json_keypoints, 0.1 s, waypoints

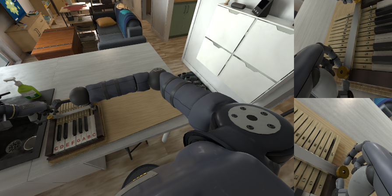R 570 10 983, 0 -1 -100, 96 -27 1, 19, tips 18 24 107, 17 70 107, 6 45 63, -10 42 56, -22 41 52. L 613 229 984, -1 1 -100, -40 92 1, 18, tips 17 -24 108, 17 -70 108, 7 -45 64, -10 -42 56, -22 -42 52. Base. Camera 114 -41 1497, 51 -34 -79, -55 -83 0
{"right": {"points": [569.0, 10.2, 1103.3, 551.0, 14.7, 983.2, 588.1, 4.4, 983.4], "thumb": [18.1, 23.9, 106.8], "index": [17.3, 69.7, 107.5], "middle": [6.5, 45.2, 63.0], "ring": [-9.9, 42.3, 56.2], "little": [-22.0, 41.2, 51.8]}, "left": {"points": [613.5, 228.1, 1104.0, 604.9, 246.1, 984.1, 620.3, 211.3, 983.8], "thumb": [17.4, -24.2, 107.5], "index": [16.8, -70.1, 108.2], "middle": [6.5, -44.6, 63.6], "ring": [-9.8, -42.4, 56.4], "little": [-21.9, -41.5, 51.6]}, "base": [0.0, 0.0, 0.000]}

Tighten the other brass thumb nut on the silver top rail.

{"right": {"points": [567.9, 10.2, 1104.8, 547.3, 6.9, 984.8, 588.7, 12.8, 984.8], "thumb": [16.5, 21.4, 106.4], "index": [16.8, 71.2, 107.1], "middle": [6.5, 43.1, 70.7], "ring": [-9.9, 40.8, 61.2], "little": [-21.5, 40.0, 55.4]}, "left": {"points": [611.7, 229.0, 1104.9, 596.7, 242.9, 984.9, 626.5, 215.1, 984.9], "thumb": [17.1, -22.6, 107.2], "index": [16.3, -72.0, 108.1], "middle": [6.5, -43.0, 70.9], "ring": [-9.8, -40.9, 61.0], "little": [-21.4, -40.0, 55.5]}, "base": [0.1, 0.0, 0.000]}
